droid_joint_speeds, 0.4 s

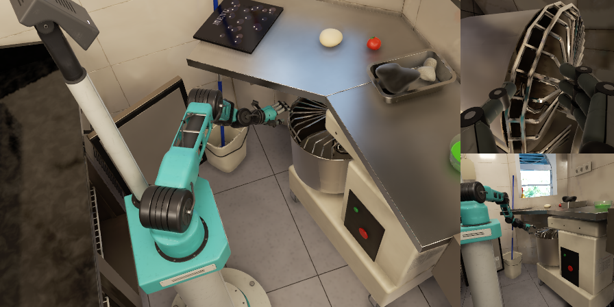R joints -61 88 68 43 -19 44, 520 489 698, 84 19 -50, 49 13 86, 46, tips 0 -31 121, 19 30 123, 0 30 123, -19 30 123. Camera 154 -626 2077, 6 59 -80, 95 -28 -14

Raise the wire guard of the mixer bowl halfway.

[0.01, 0.01, -0.01, -0.01, 0.00, -0.01, 0.56, 0.000, 0.000, 0.000, 0.000, 0.000, 0.000, 0.000, 0.000, 0.000, 0.000, 0.000, 0.000]
